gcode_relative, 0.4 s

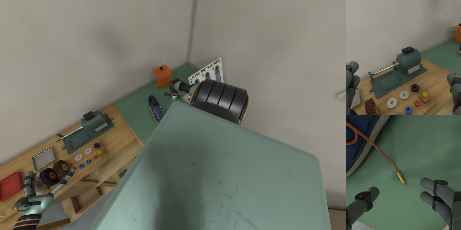R 358 -602 862, 3 3 -100, 26 -97 -2, 61, tips 0 -45 146, 12 33 147, -12 33 147. L 589 133 1075, 62 -76 -19, -78 -59 -20, 126, tips 0 75 145, 12 -74 147, -12 -74 147. Base. Head -62 57. Camera 85 -63 1649, 25 -48 -84, -89 -46 0

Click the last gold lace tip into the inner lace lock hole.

T1 G91 G1 X3.8 Y3.2 Z-0.8 A-1.6 B0.0 C39.7 S27.6
T1 M100 (thumb) 0.0 13.7 0.0
T1 M100 (index) 0.0 -13.0 0.1
T1 M100 (middle) 0.0 -12.9 0.1
